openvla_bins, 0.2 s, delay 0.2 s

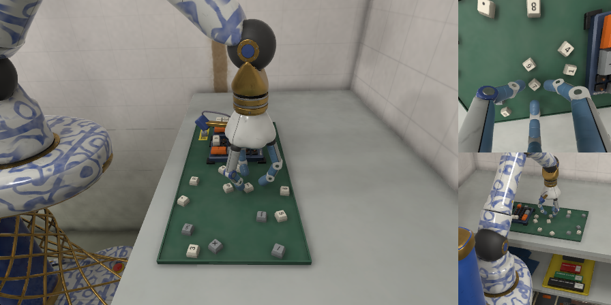R 41 51 539, 3 84 53, 69 -40 60, 37, tips 0 -26 147, 23 13 147, -23 13 147. Base. Camera 372, -3 -84 -54

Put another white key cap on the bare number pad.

128 132 131 128 128 128 42 128 130 128 127 127 128 130 128 128 128 128 128
